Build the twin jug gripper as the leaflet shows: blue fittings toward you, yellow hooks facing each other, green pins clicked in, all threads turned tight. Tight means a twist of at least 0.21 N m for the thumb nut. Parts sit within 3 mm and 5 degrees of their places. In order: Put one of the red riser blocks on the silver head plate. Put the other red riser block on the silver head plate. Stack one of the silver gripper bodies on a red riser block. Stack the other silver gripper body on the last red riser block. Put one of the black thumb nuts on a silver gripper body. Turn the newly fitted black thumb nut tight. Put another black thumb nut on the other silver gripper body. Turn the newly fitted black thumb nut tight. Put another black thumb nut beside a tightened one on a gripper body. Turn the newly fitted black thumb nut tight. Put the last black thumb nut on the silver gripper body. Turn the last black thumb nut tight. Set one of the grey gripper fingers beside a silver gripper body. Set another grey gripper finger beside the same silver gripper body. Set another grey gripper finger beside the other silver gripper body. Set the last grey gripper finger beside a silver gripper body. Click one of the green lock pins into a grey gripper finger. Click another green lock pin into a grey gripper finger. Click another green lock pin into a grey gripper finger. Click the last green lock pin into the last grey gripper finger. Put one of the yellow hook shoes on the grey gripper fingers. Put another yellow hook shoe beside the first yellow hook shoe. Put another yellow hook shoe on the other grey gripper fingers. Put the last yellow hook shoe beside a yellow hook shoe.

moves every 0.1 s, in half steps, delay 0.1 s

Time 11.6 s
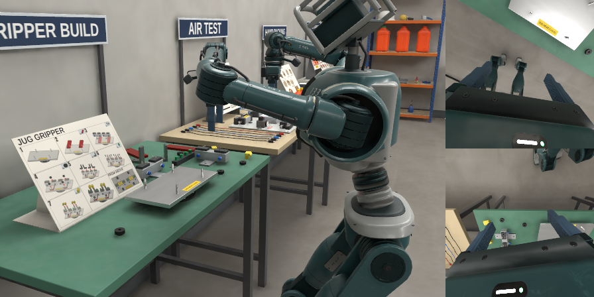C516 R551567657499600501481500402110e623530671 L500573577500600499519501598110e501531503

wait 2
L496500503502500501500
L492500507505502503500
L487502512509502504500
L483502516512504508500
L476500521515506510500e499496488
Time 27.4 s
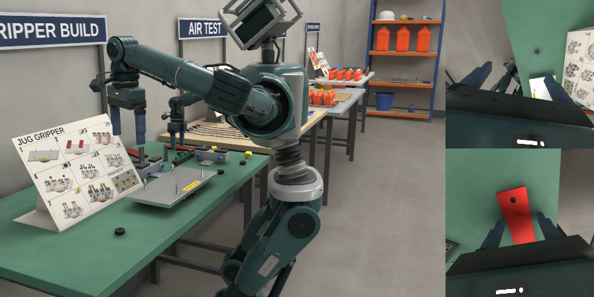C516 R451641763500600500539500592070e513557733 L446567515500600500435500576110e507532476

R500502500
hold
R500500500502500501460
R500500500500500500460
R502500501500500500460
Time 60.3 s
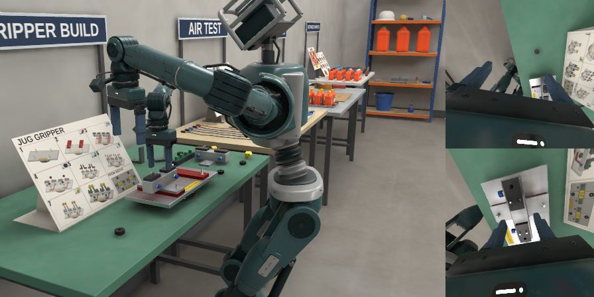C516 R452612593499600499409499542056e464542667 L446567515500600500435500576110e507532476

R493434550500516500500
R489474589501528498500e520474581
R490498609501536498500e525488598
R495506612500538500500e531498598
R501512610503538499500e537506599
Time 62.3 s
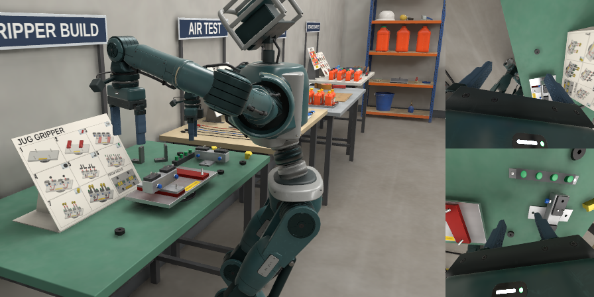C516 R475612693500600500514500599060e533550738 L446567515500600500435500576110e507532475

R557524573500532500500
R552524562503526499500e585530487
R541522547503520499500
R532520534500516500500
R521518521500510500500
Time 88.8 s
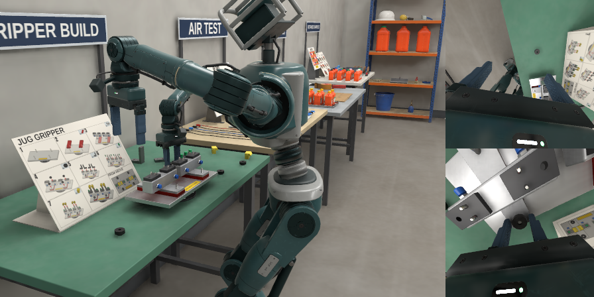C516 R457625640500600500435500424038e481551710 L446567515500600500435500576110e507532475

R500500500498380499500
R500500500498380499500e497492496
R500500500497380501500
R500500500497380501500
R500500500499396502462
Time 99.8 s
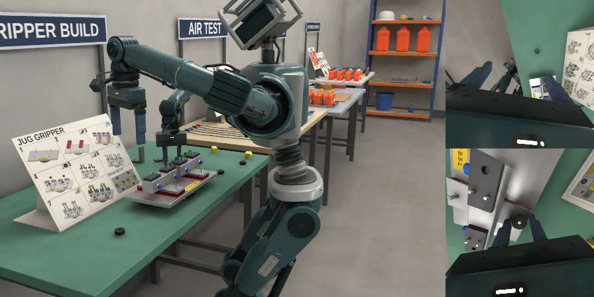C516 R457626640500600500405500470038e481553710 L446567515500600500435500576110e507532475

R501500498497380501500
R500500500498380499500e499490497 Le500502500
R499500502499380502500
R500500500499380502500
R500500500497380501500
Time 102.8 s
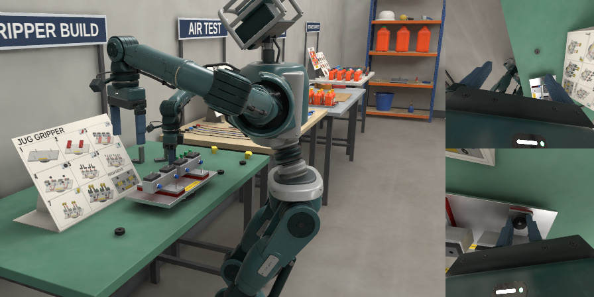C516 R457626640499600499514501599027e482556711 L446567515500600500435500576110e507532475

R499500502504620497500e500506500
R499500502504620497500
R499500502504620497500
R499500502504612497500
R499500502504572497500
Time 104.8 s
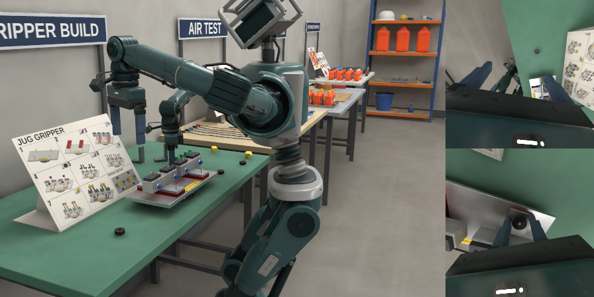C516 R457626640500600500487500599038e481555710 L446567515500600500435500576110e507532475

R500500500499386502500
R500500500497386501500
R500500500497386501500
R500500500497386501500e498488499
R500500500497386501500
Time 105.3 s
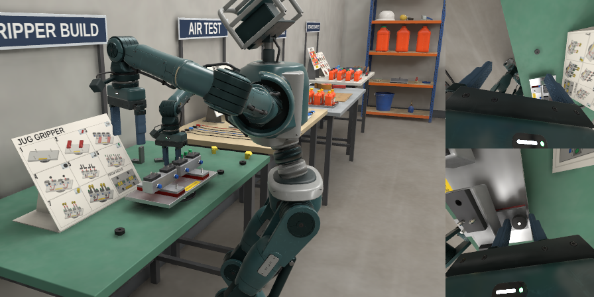C516 R457626640500600500407500538038e481554710 L447567515500600500435500576110e507532475

R500498500499386502500
R500498500499384502500
R500500500497384501500e498488495
R500500500498386499500
R500500500499386502500
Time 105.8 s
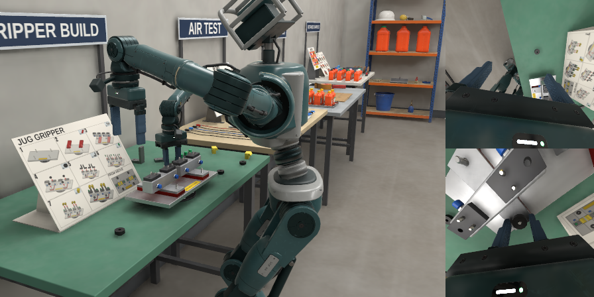C516 R457626640500600500429500430038e481551709 L446567515500600500435500576110e507532475

R500500500499386502500
R500500500497386501500
R500500500498386499500e497490496
R500500500497386501500
R500500500499400502462
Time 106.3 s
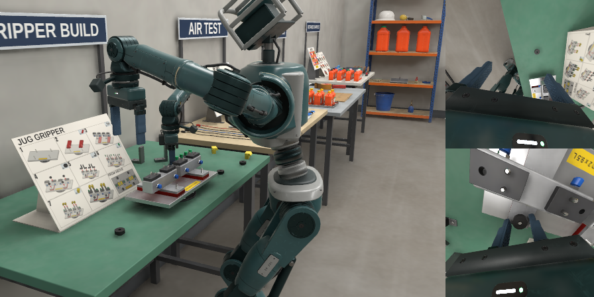C516 R457626640500600500515500401038e480550709 L446567515500600500435500576110e507532475

R500502500500480500500
R500500500503564499500
R499500502503608499500
R500500500503616499500e502502501 Le502500501
R500500500503616499500
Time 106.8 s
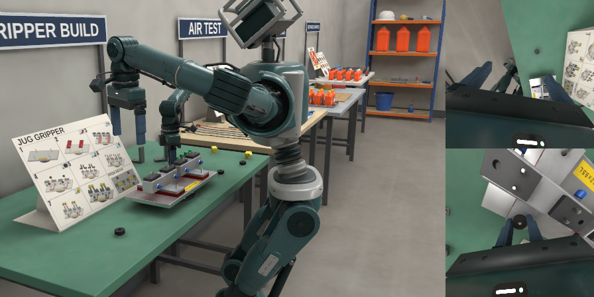C516 R457626640500600500533500406028e480551709 L447567515500600500435500576110e507532475

R500500500503616499500
R500500500503616499500
R500500500503616499500e500500500
R500500500501616498500
R500500500501616498500
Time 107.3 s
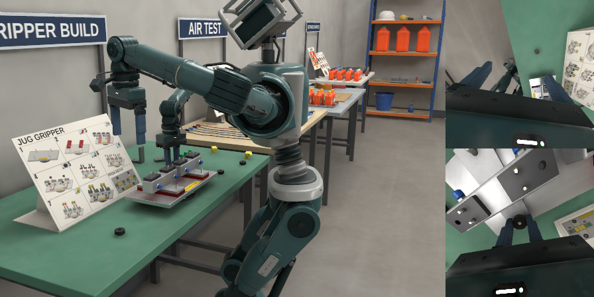C516 R457626640500600500433500426028e480552709 L447567515500600500435500576110e507531476

R500500500503616499500
R500500500504616497500
R500500500501618498500
R500500500501616498500e503506504
R499500502501616498500
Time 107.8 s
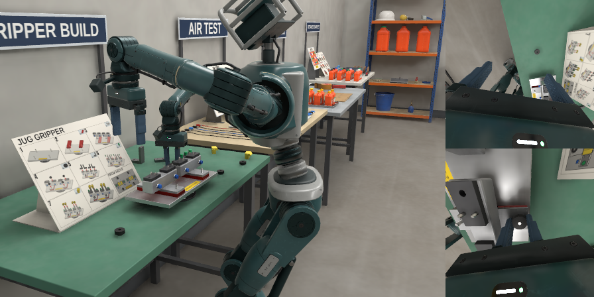C516 R457626640500600500406500533028e481554710 L446567515500600500435500576110e507531475

R499500502501616498500
R497500501503616499500e501504503
R497500501503616499500
R497500501503618499500
R499500502503618499500
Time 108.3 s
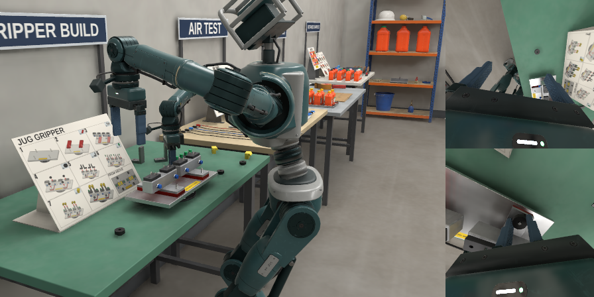C516 R457626640500600500473500596028e481556710 L447567515500600500435500576110e507532475

R499500502503618499500e499504497
R499500502503610499500
R500500500501572498500
R500500500
R500500500500506500500
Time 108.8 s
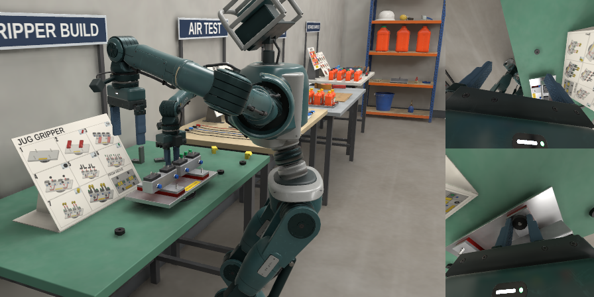C516 R457626640500600500569500573029e482558710 L446567515500600500435500576110e507532476

hold
hold
R500500500500538500500
R500500500503570499500
R500500500501554498500
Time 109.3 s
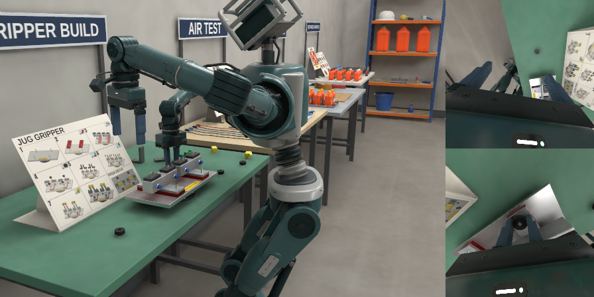C516 R457626640500600500578500563027e482558711 L446567515500600500435500576110e507532476

R500500500500524500500
hold
hold
R500500500501542498500
R500500500503574499500
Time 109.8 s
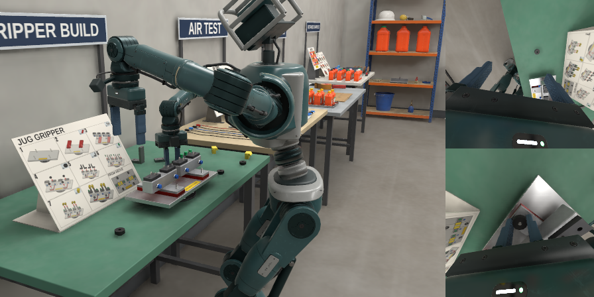C516 R457626640500600500590500543028e482559711 L446567515500600500435500576110e507532476

R500500500502558501500
hold
hold
hold
R498500499500502500511
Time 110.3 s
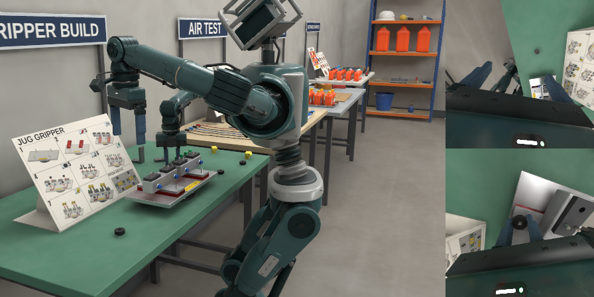C516 R457626640500600500600500510029e482560711 L446567515500600500435500576110e507532476

hold
R500500500
hold
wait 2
R500486500e498484499
R500468500500498500500
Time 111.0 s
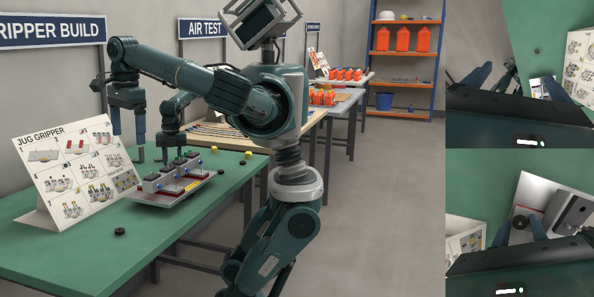C516 R457626640500600500600500509040e482560711 L446567515500600500435500576110e507532476

R498448499500486500500
R496434500498470499500
R493434501500454500500
R493444501500442500500
R493456501500438500500
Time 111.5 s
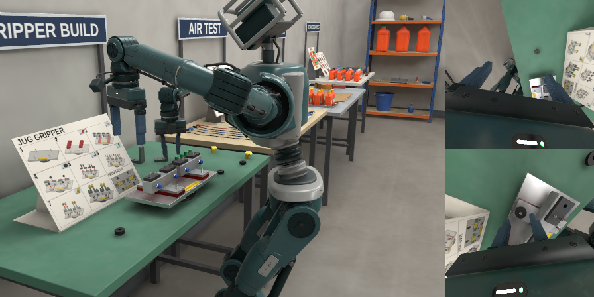C516 R456613640500600500596500528040e482552711 L446567515500600500435500576110e507532476

R493466501500440500500
R494474499500446500500
R494480499498454499500
R496486500498464499500
R496490500500472500500
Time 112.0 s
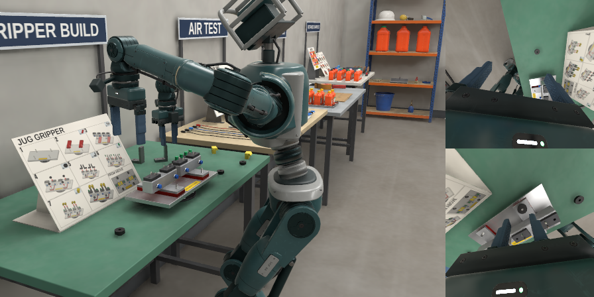C516 R454604640500600500569500572040e482549711 L446567515500600500435500576110e507532476

R497494501499480502500
R497498501499488502500
R500500500
hold
R500500500
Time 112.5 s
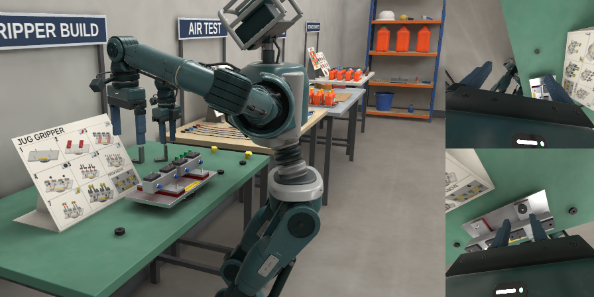C516 R454602640500600500557500582040e482549711 L446567515500600500435500576110e507532476

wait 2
B499503496
B498507490
B496511483
B495516477
B494520470
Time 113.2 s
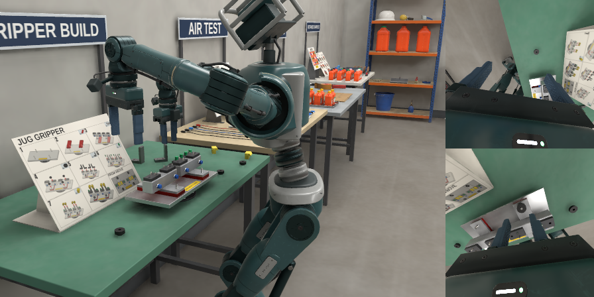C516 R455602640500600500559500581040e485549710 L445567515500600500437500578110e505532474

B493524464
B491528459
B491531454
B490534450
B490536447
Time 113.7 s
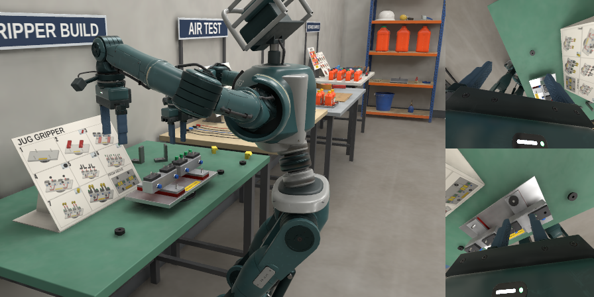C516 R464602639500600500570500572040e503549704 L436567517500600500449500586110e490532468

B489537445
B490538443
B489539443
B489539443
B489538444
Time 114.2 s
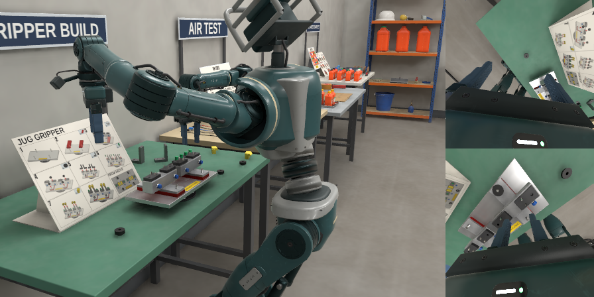C516 R476602635500600500583500556040e528549691 L424567521500600500467500594110e466532462

B490536446
B491534449
B491532453
B491529457
B492525462
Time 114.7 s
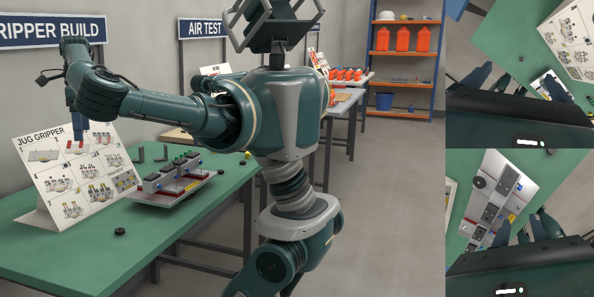C516 R487602629500600500592500539040e549549673 L413567527500600500486500599110e443532461

B494521468
B495517475
B496513481
B497508487
B499504494
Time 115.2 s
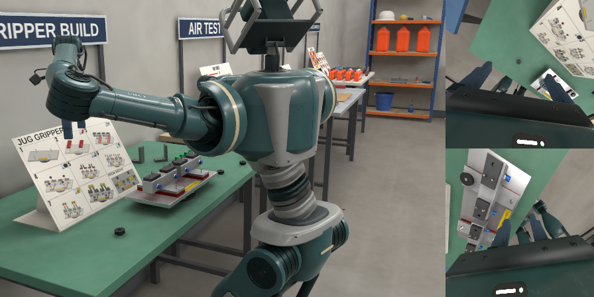C516 R492602625500600500596500528040e559549662 L408567532500600500497500600110e431532463

hold
hold
hold
hold
R506502514500494500508
R514506534500488500500
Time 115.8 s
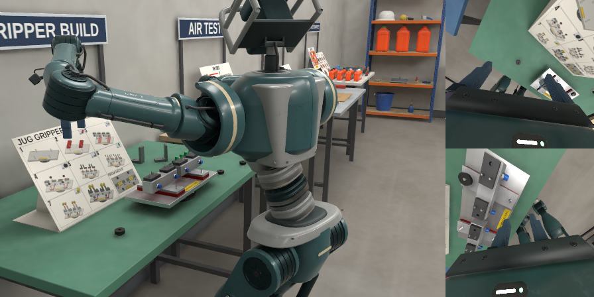C516 R493602624500600500596500527040e559549661 L408567532500600500498500600110e429532463

R524514559500482500500
R532520579499476502500
R538524593499470502500
R541528597500468500500
R540530598502468501500
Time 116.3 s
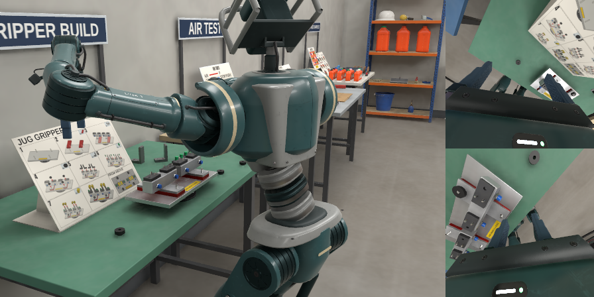C516 R500606641499600499589501545048e573551662 L408567532500600500498500600110e429532463

R540532598502468501500
R540532598502468501500e547504495
R540534598502466501500e534504495
R538534598501466503500e530506495
R539538596499468502500
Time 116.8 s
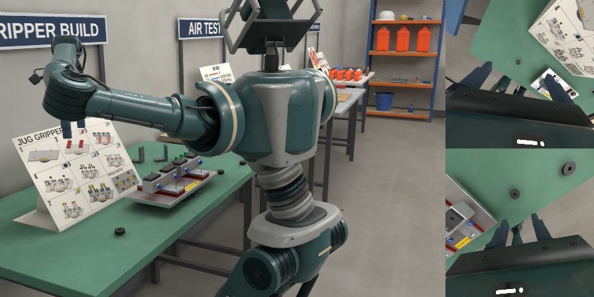C516 R511615667500600500572500569048e586554661 L408567532500600500498500600110e429532463

R537540595502470501500
R535544591502470501500
R533542581502472501500
R529542568502478501500
R520538550502484501500
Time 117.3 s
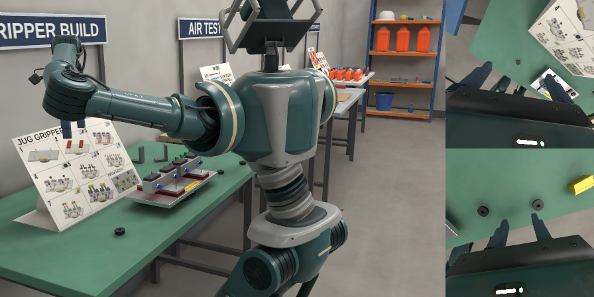C516 R521626692500600499550501586048e589557660 L408567532500600500498500600110e429532463

R512536535502488501500
R505528521502492501500
R504518509
R501508503
hold
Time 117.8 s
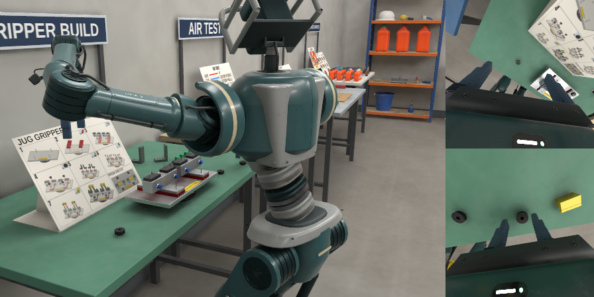C516 R525634700500600500542500591048e587560661 L408567532500600500498500600110e429532463

hold
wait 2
R507512499
R514524498
R514532498
R506532501
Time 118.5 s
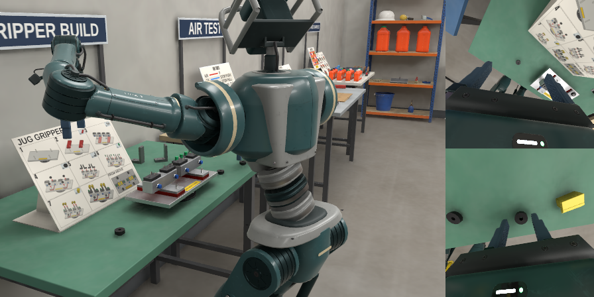C516 R526636700500600500542500591048e587561660 L408567532500600500498500600110e429532463

R500526500
R497514501
R500506500
hold
hold
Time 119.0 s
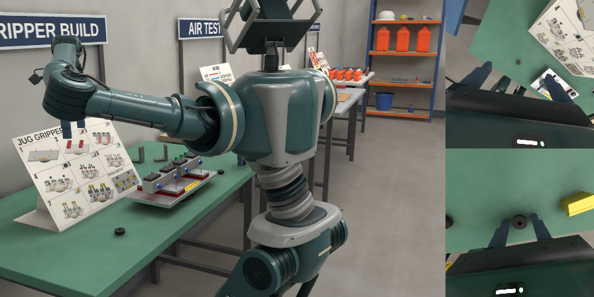C516 R527642700500600500542500591048e587563660 L408567532500600500498500600110e429532463

R500500500500500500460
R500500500500500500460
R500500500500500500460
R500500500500500500466
hold
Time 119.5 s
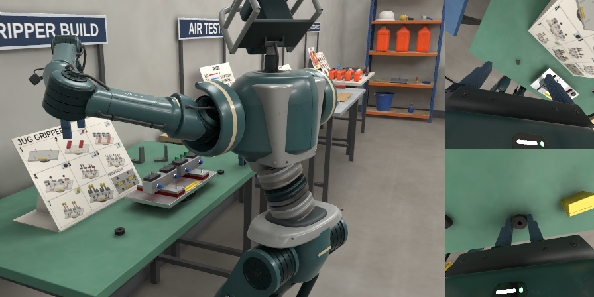C516 R527642700500600500542500591029e587563660 L408567532500600500498500600110e429532463

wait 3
R500484496500496500500
R501468485500488500500
R499460457500468500500
R497462429500448500500
R493466411500434500500
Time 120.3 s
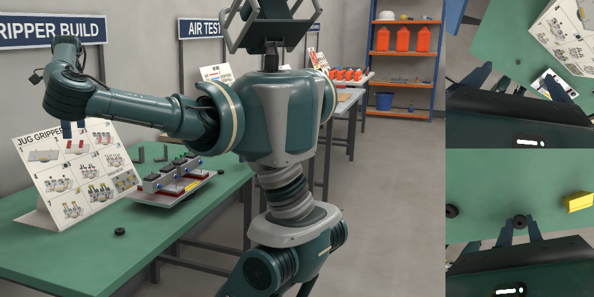C516 R527638698500600500535500594028e590561660 L408567532500600500498500600110e429532463

R489470405500428500500e525484495
R485476405500426500500e513486497
R482480406498426499500e507490499
R479482409498426499500e492494503
R475482411497424501500e487496504
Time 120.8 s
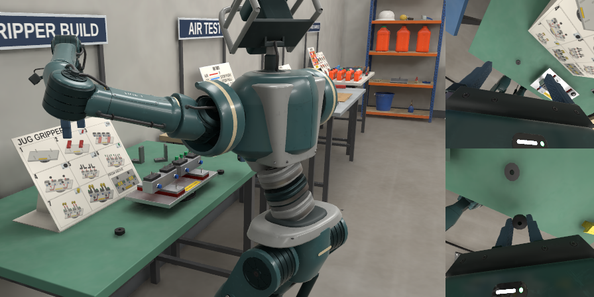C516 R523629672500600501467499594028e596558658 L408567532500600500498500600110e429531463

R472482412499424502500e477498506
R471486414500426500500e469496509
R468486417500428500500
R465486418498426499500
R462488419497426501500
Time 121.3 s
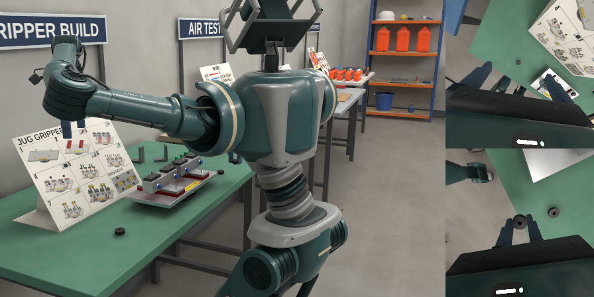C516 R516625649500600501414499552028e589557660 L408567532500600500498500600110e429531463

R460488419499426502500
R457488420499426502500
R454488423500426500500
R453490425500428500500
R450490426499428502500e411490491
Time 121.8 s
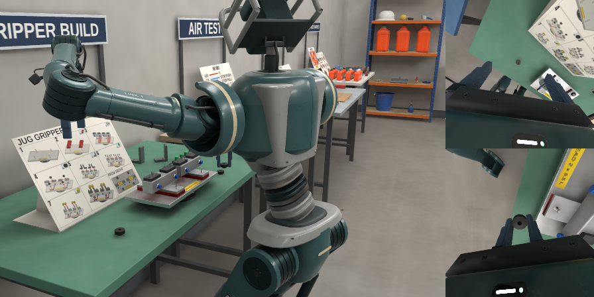C516 R504622627500600500401500485028e571557662 L408567532500600500498500600110e429532463

R447490427499426502500e411490487
R444490429499426502500
R441492430500426500500
R438492431499426502500
R435494434499426502500
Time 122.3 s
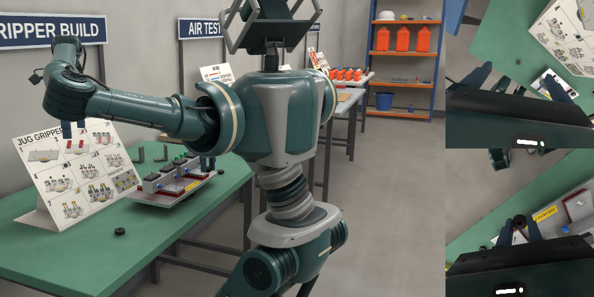C516 R491620610500600500428500430028e546556657 L408567532500600500498500600110e429532463

R435494438499428502500
R438496444499436502500
R444498452499444502500
R452502462499454502500
R461504471499464502500
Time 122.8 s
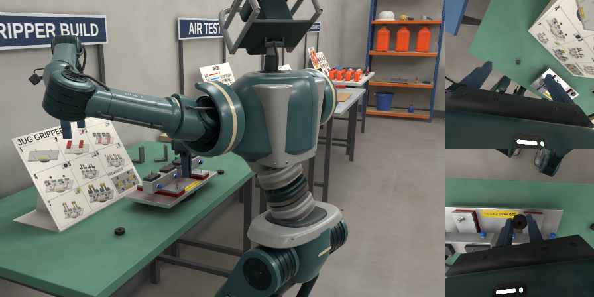C516 R475618593500600500484500401028e525556646 L408567532500600500498500600110e429532463

R473506482499476502500
R485506490500486500500
R494504495500494500500
hold
R500500500
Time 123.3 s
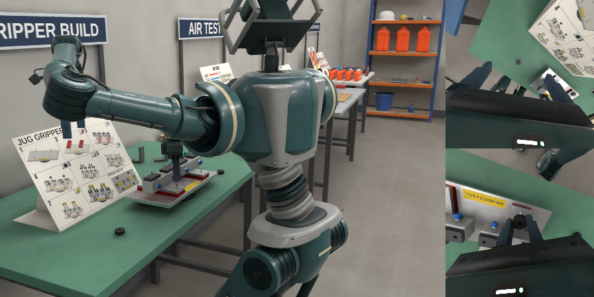C516 R467619587500600500509500400028e519557641 L408567532500600500498500600110e429532463

hold
hold
R500506500
R498514499502500501500
R499516497
R499512497
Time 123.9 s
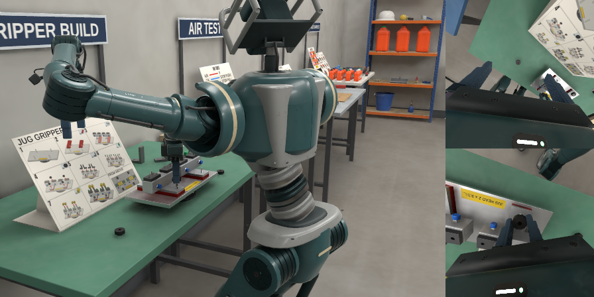C516 R466621587499600501509501400028e519557641 L408567532500600500498500600110e429532463

R500512500
R500514500
R500514500
R500512500
hold
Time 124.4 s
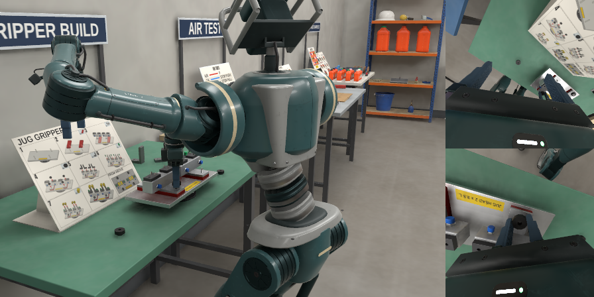C516 R466625587499600501510501400028e519559640 L408567532500600500498500600110e429532463

hold
hold
hold
R499502502500548500500
R499502502501598498500
R499502502502618496500
